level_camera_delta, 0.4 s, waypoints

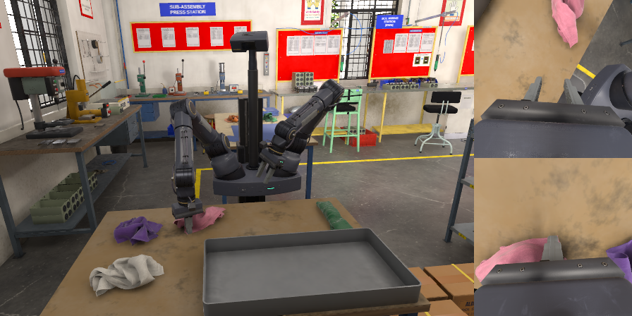R -207 652 1062, 0 100 0, -89 0 -46, 0. L 97 499 1219, -42 91 -3, -49 -20 85, 45. Base. Camera 665, -1 32 95, 100 3 0

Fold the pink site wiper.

R500478499500500500500 L500500500 B500500500
